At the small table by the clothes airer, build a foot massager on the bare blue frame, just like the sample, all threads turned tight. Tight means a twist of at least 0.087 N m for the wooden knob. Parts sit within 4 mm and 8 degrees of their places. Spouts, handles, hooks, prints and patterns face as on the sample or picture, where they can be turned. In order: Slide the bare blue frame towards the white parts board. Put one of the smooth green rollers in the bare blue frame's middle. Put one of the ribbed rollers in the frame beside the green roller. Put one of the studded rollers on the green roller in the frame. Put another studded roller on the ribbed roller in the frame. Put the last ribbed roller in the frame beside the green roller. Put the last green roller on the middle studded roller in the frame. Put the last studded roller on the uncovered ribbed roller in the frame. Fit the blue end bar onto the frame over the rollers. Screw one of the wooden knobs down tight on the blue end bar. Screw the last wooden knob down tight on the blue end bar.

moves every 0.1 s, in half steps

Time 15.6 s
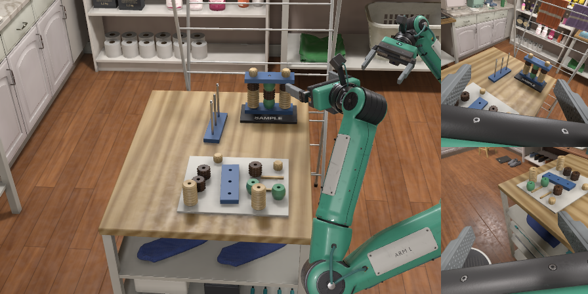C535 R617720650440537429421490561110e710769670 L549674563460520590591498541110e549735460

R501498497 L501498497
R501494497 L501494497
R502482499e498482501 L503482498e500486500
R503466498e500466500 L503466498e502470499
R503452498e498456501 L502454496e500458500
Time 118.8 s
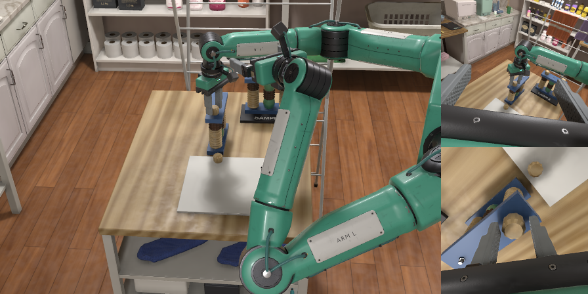C535 R488745645500600500448500415039e582690651 L516649549460520590591497541110e516710446

R504498500500432500500
R503498501
R503498501500496500500
R502498499501500502479
hold
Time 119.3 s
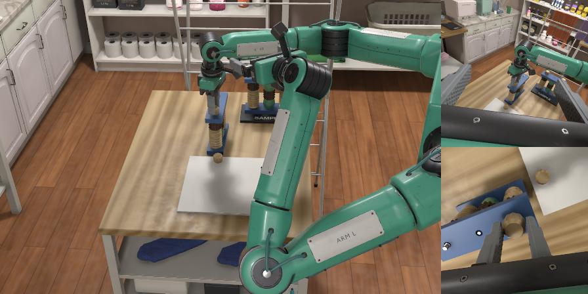C535 R488745645500600500467500406030e582690652 L516649549460520590591497541110e516710446

hold
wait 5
R504498500
hold
hold
R504498500499546498500
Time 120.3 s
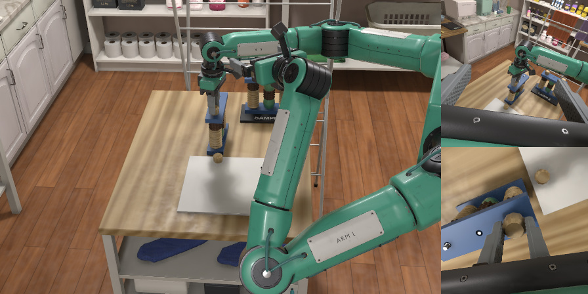C535 R489745645500600500463500407028e582690652 L516649549460520590591497541110e516710446

R504498500499592498500e493512488
R503498501500608500500
R503498501500610500500
R503498501500610500500
R503498501500610500500
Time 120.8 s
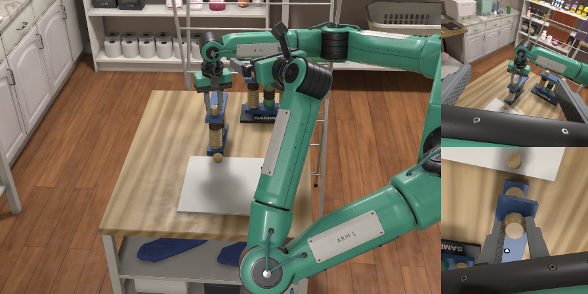C535 R489745645500600500401500483028e582692651 L516649549460520590591497541110e516710446

R503498501500608500500
R504500500500608500500
R504500500500610500500
R504500500500610500500
R502500499500610500500
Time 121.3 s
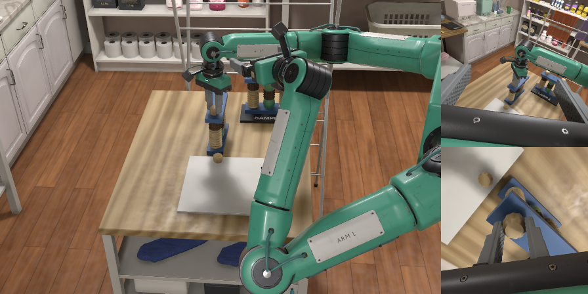C535 R489745645500600500435500576028e582694651 L516649549460520590591497541110e516710446

R502500499500610500500e493514488
R503500501500608500500
R503500501500610500500
R503500501500610500500
R503500501500610500500
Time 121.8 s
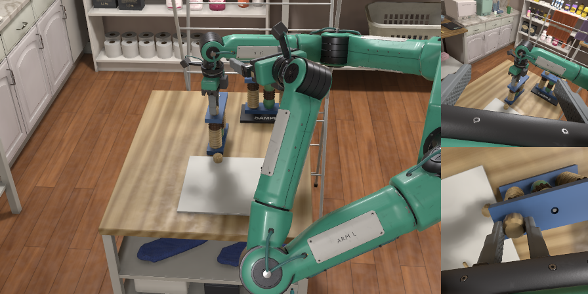C535 R489745645500600500532500595028e582696650 L516649549460520590591497541110e516710446

R503500501500610500500
R503500501500610500500
R503500501500610500500
R503500501500608500500e493518485
R503500501500608500500
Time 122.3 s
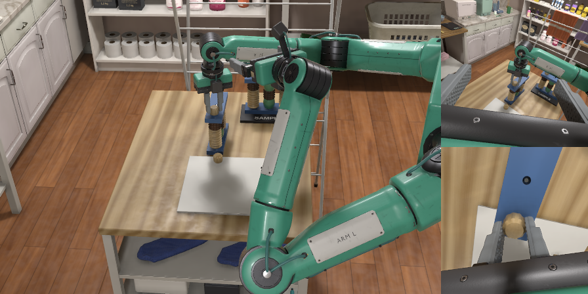C535 R489745645500600500595500531028e582699649 L516649549460520590591497541110e516710446

R504500500500610500500
R504500500500610500500
R504500500500608500500
R504500500497610499500
R504500500499606498500
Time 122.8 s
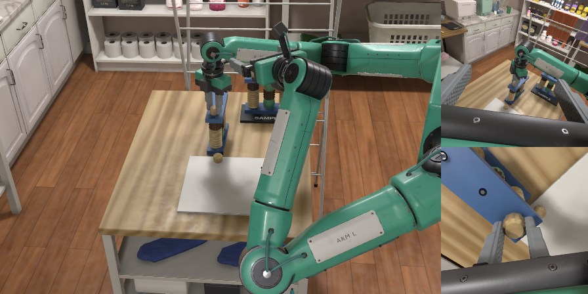C535 R489745645499600500575500434028e582703647 L516649549460520590591497541110e516710446

R503500501500586500500
R503500501500564500500
R503500501500554500500
R502500499500550500511e490524476
R504500500500534500500e489532471
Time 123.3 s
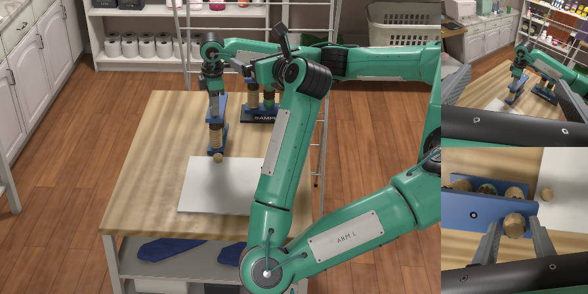C535 R489745645500600500517500402039e581706645 L516649549460520590591497541110e516710446

R503500498500514500500
hold
hold
hold
hold
R503498501500454500500
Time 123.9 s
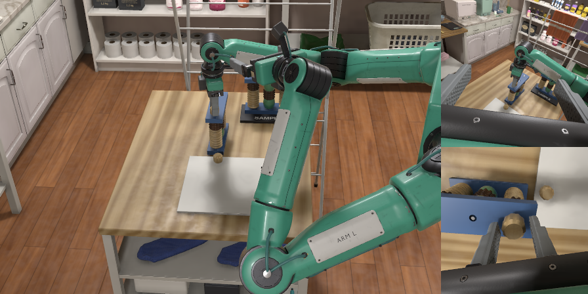C535 R489745645500600500514500401039e581709643 L516649549460520590591497541110e516710446

R503498501500408500500
R503496501500392500500
R503496498498392501500
R503498498498392501500
R503498501501392502500
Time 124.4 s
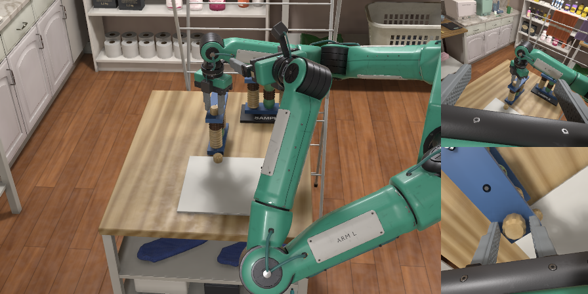C535 R489745645500600499589500454039e581705646 L516649549460520590591497541110e516710446

R503496501501390502500
R503496498500390500500
R502498499500392500500e492490495
R502498499500392500500
R503498498500392500500
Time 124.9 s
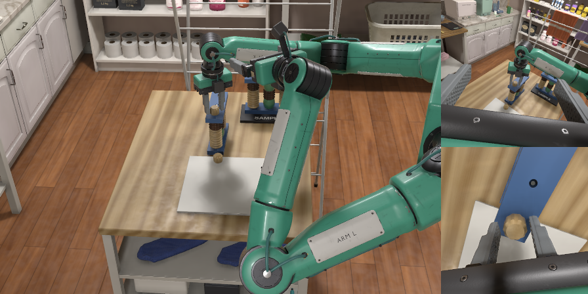C535 R489745645500600500585500553039e581701648 L516649549460520590591497541110e516710446

R503496501500390500500
R503496501498390501500
R503496501498392501500
R504498500501392502500
R504498500501392502500
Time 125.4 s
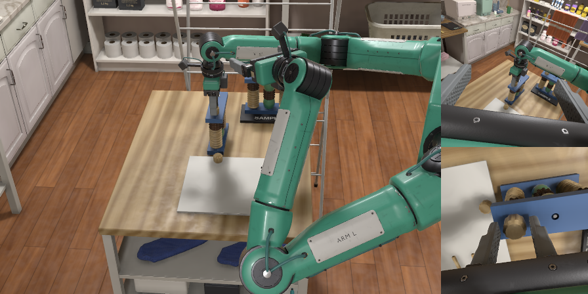C535 R489745645500600500509500600039e582698649 L516649549460520590591497541110e516710446

R502498499500392500500
R502498499500392500500
R502496499500390500500e494496494
R503496501500390500500
R503498498500392500500
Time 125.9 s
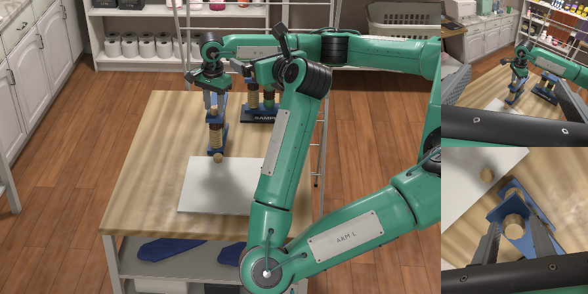C535 R489745645500600500413500550039e582696650 L516649549460520590591497541110e516710446

R504498500500392500500
R503498501500392500500
R502496499500392500500
R502498499500392500500
R502498499500390500500
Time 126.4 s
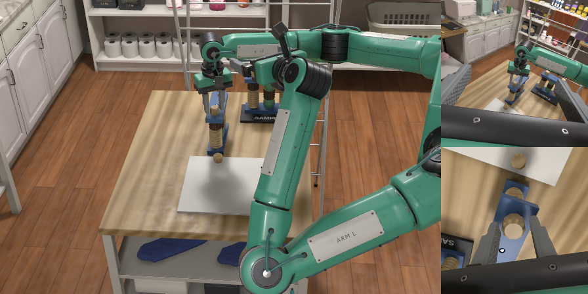C535 R489745645500600501412500452039e582693651 L516649549460520590591497541110e516710446

R503498501500390500500
R504496500500400500500
R504498500500438500500
R503498501500478500500
hold
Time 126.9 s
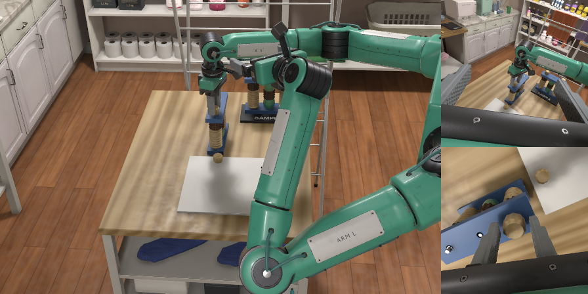C535 R489745645500600500463500407039e582692652 L516649549460520590591497541110e516710446

R502498499500500500479
hold
hold
hold
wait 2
R503498498500546500500
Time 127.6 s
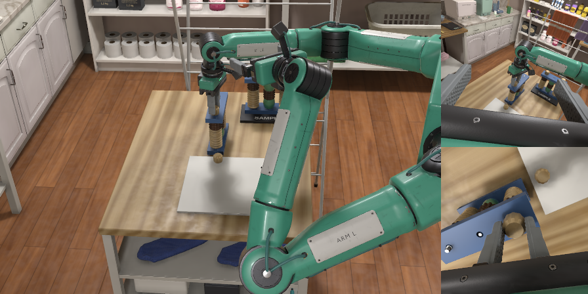C535 R489745645500600500463500407028e582692651 L516649549460520590591497541110e516710446

R503498498500592500500e494512490
R503498498500608500500
R503498498500608500500
R503498498500608500500
R503498498500608500500
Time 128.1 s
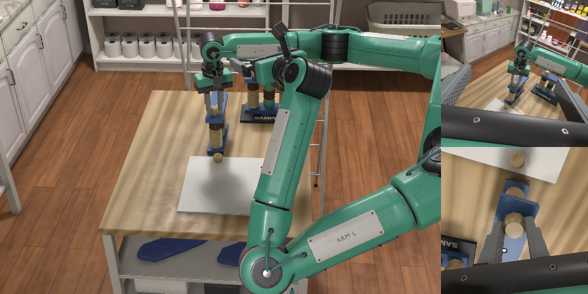C535 R489745646500600501403500476028e582694651 L516649549460520590591497541110e516710446

R503498498500610500500
R501498497500608500500
R501498497500608500500
R501498497500610500500e493516485
R503498498500608500500
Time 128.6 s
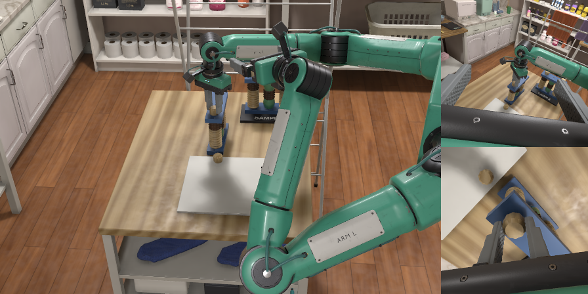C535 R489745645501600500430500571028e582696650 L516649549460520590591497541110e516710446

R503498498500608500500
R503498498500610500500
R504498500500608500500
R503498501500608500500
R503498501500608500500
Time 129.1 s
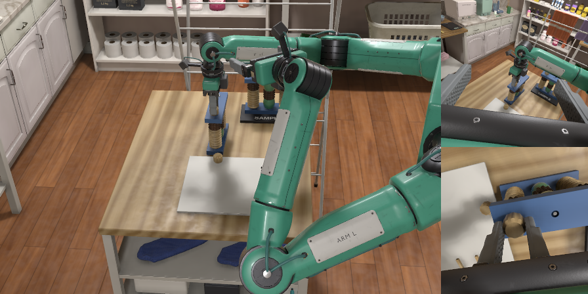C535 R489745645500600500514500599028e582699649 L516649549460520590591497541110e516710446

R503498501500610500500
R503498501500610500500
R503498501500610500500
R504498500500610500500e493518485
R504498500500610500500
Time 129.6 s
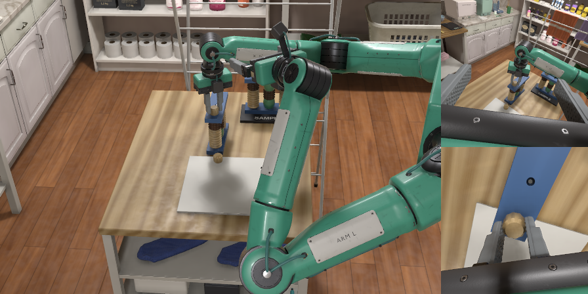C535 R489745645500600500596500529028e582702647 L516649549460520590591497541110e516710446

R504498500500608500500
R504498500500608500500
R504500500500608500500
R504500500500608500500
R504500500499610498500
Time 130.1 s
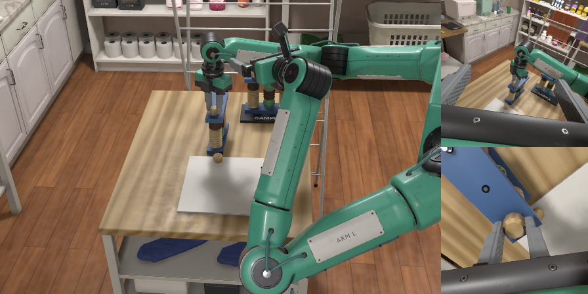C535 R489745645499600500574501433028e581706646 L516649549460520590591497541110e516710446

R502500499499610498500
R502500499500602500511e488518477
R503500498500562500500
R503500498500522500500
hold
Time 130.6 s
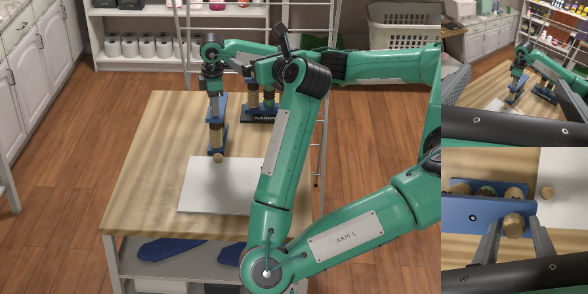C535 R489745645500600500513500401039e580709643 L516649549460520590591497541110e516710446

hold
hold
R503496501500456500500
R503496501500412500500
R503498501498398501500
R502498499498398501500
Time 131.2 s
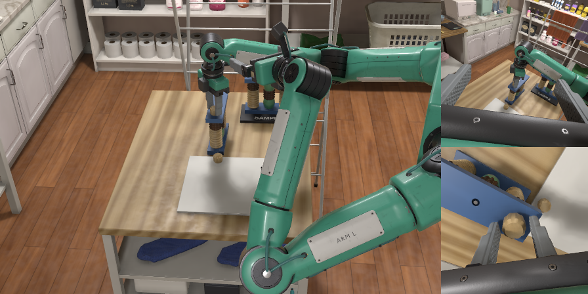C535 R489745645500600500561500421039e581707645 L516649549460520590591497541110e516710446

R502496499500396500500
R503496498500396500500e494488499
R503496501501396502500
R502498499499396503500
R503498501500396500500
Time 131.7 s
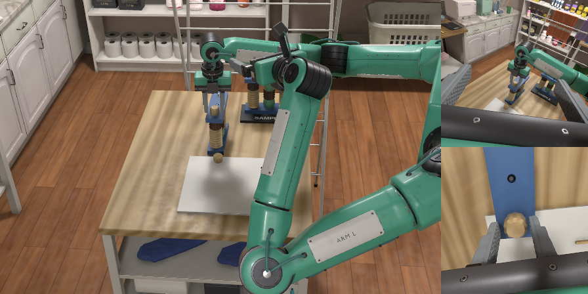C535 R488745645500600500600500507039e581704647 L516649549460520590591497541110e516710446

R504498500500396500500
R503496498500398500500
R502496499500398500500
R503498501500396500500
R503498501498396501500
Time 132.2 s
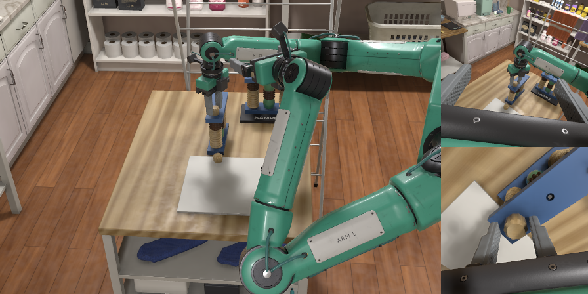C535 R489745645501600500550500587039e581700648 L516649549460520590591497541110e516710446

R503496498498396501500e495496496
R504496500501396502500
R502498499501396502500
R503498501500396500500
R504498500500398500500
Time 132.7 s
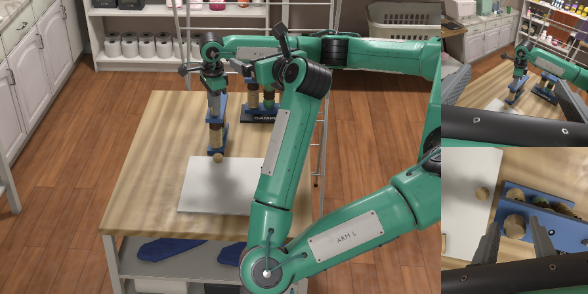C535 R489745645500600500455500590039e582698649 L516649549460520590591497541110e516710446

R503498501500398500500
R502496499500396500500
R502496499500396500500
R502498499500396500500
R504498500500404500500
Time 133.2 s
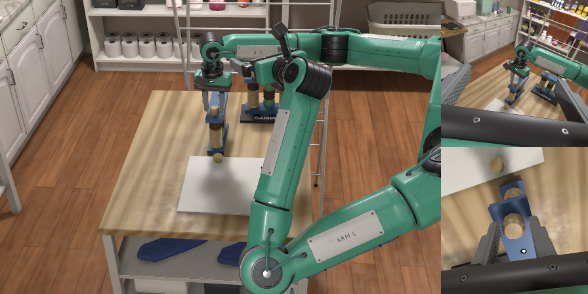C535 R489745645500600501401500513039e582695650 L516649549460520590591497541110e516710446

R504498500500440500500
R503498501500478500500
R502498499
R502496499500500500479
hold
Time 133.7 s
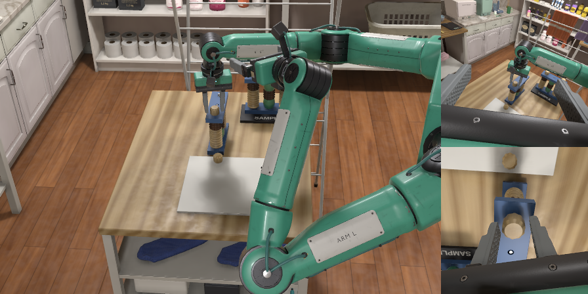C535 R489745645500600501401500486035e582694651 L516649549460520590591497541110e516710446

hold
hold
hold
hold
R503502498500518500500
R503508498500552500500
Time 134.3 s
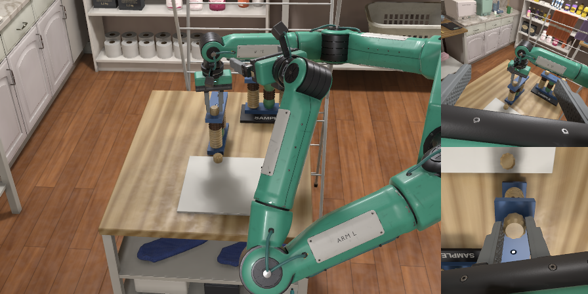C535 R489745645500600501400500497029e582694651 L516649549460520590591497541110e516710446

R502512499500574500500
R502514499499580498500
R502516499497582499500
R502516499497580499500
R502514499499576498500
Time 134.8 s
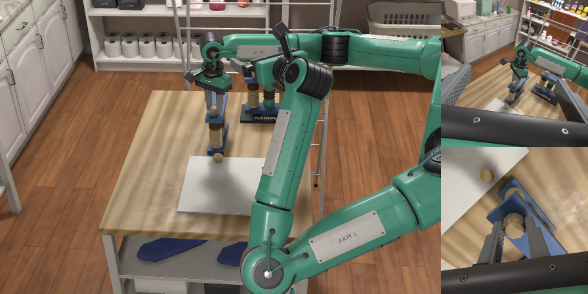C535 R489745645500600500424500565029e582695650 L516649549460520590591498541110e516710446

R502514499500566500500
R503514498500558500500
R503514498500556500500
R502514499497556499500
R502514499497556499500
